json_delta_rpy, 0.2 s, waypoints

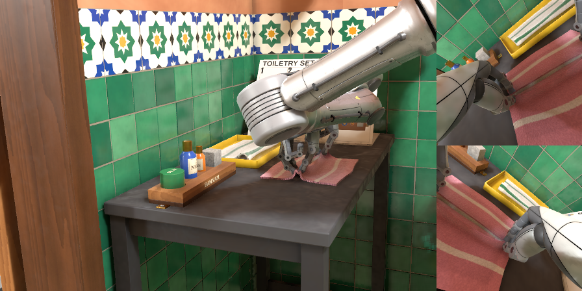R 497 -293 849, 0 0 -100, 100 3 0, 1, tips 18 46 131, 21 64 136, 6 63 133, -12 47 60. L 494 -95 849, 0 -1 -100, -100 -2 0, 2, tips 19 -49 131, 26 -67 135, 7 -67 134, -11 -44 64. Base. Camera 106 1058 1186, 46 -86 -22, -88 -47 -4

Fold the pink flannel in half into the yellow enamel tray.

{"right": {"position": {"x": 0.2, "y": 0.3, "z": 15.6}, "rotation": {"roll": -0.1, "pitch": 0.0, "yaw": -0.1}, "grip": 0.00, "thumb": {"thumb_x": 4.0, "thumb_y": 31.0, "thumb_z": -17.0}, "index": {"index_x": 0.5, "index_y": -24.6, "index_z": -10.7}, "middle": {"middle_x": -0.8, "middle_y": -14.1, "middle_z": -6.9}, "ring": {"ring_x": 0.5, "ring_y": -0.6, "ring_z": 0.1}}, "left": {"position": {"x": 0.0, "y": -0.1, "z": 15.5}, "grip": 0.00, "thumb": {"thumb_x": 3.3, "thumb_y": -29.4, "thumb_z": -17.2}, "index": {"index_x": -3.0, "index_y": 20.0, "index_z": -8.0}, "middle": {"middle_x": -1.3, "middle_y": 16.3, "middle_z": -7.9}, "ring": {"ring_x": 0.0, "ring_y": -0.9, "ring_z": -3.0}}, "base": {"forward": 0.0, "left": 0.2, "turn_left": 0.0}}
